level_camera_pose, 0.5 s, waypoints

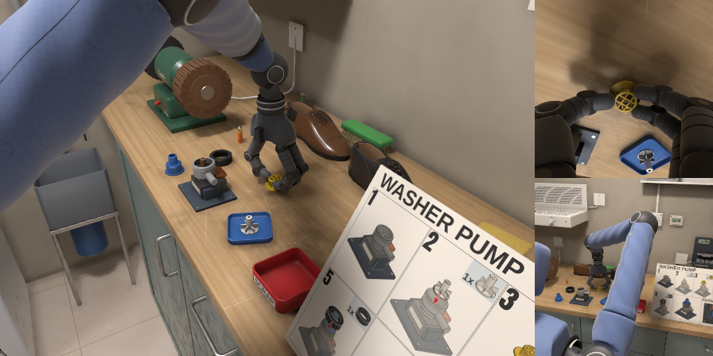R 5 538 836, 3 100 -3, 75 -4 -66, 22, tips 0 -23 158, 15 22 160, -15 21 160. Base. Camera 559, -1 53 85, 100 2 0
R501635459503600497575496434022t500500500i500500500m500500500 B500500500

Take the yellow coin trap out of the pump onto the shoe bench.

R501636459503600497575496434007t500505498i500496499m500496498
